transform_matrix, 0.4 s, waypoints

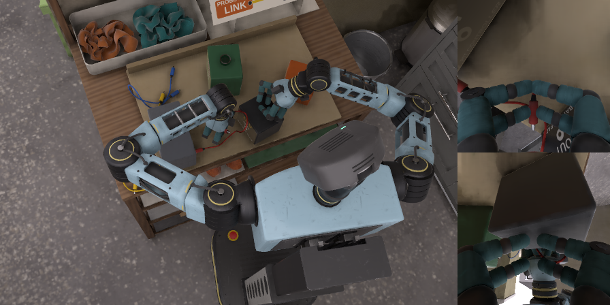R 404 53 999, 0 64 -77, -100 0 0, 7, tips 19 -12 107, 19 11 107, -19 13 108, -19 -13 109. L 379 183 918, 0 -1 -100, 81 -59 1, 0, tips 19 3 110, 19 -7 110, -19 -11 108, -19 11 108. Base. Camera -154 327 2285, 31 -11 -94, -16 -99 7
right matrix: 0.006 -1.000 0.002 0.404 -0.769 -0.003 0.639 0.053 -0.639 -0.005 -0.769 0.999; gripper: 0.007; thumb: 0.019 -0.012 0.107; index: 0.019 0.011 0.107; middle: -0.019 0.013 0.108; ring: -0.019 -0.013 0.109
left matrix: 0.592 0.806 0.003 0.379 0.806 -0.592 -0.007 0.183 -0.004 0.006 -1.000 0.918; gripper: 0.000; thumb: 0.019 0.003 0.110; index: 0.019 -0.007 0.110; middle: -0.019 -0.011 0.108; ring: -0.019 0.011 0.108
base: 0.000 0.000 0.000

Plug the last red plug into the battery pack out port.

right matrix: 0.005 -1.000 -0.001 0.404 -0.766 -0.005 0.642 0.053 -0.642 -0.002 -0.766 0.997; gripper: 0.011; thumb: 0.019 -0.013 0.109; index: 0.019 0.013 0.109; middle: -0.019 0.012 0.108
left matrix: 0.756 0.655 0.006 0.384 0.655 -0.756 -0.004 0.187 0.002 0.007 -1.000 0.892; thumb: 0.019 -0.003 0.105; index: 0.019 0.003 0.103; middle: -0.019 -0.006 0.104; ring: -0.019 0.006 0.104
